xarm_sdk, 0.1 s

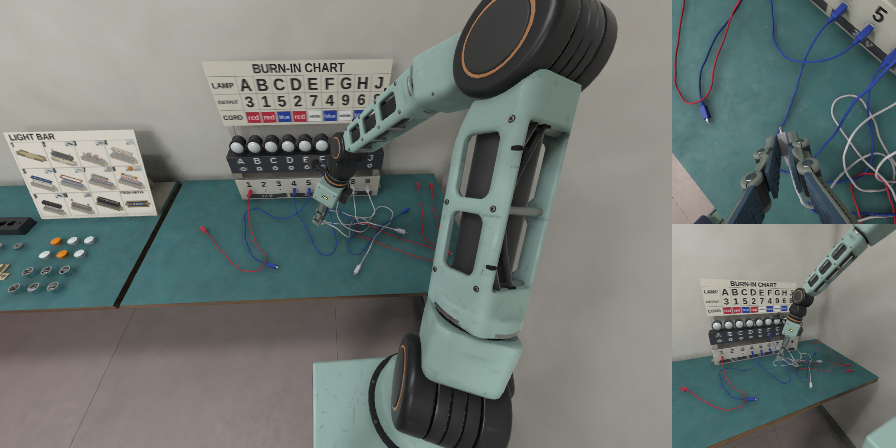R 509 147 128, 13 28 -95, 87 -50 -2, 11. Camera -4 130 708, 64 -4 -77, -6 -100 0
arm.set_servo_cartesian([509.3, 147.4, 128.4, -178.6, -17.8, 59.6])
arm.set_gripper_position(66)

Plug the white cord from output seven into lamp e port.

arm.set_servo_cartesian([537.5, 156.8, 142.2, -181.0, -17.5, 46.5])
arm.set_gripper_position(35)
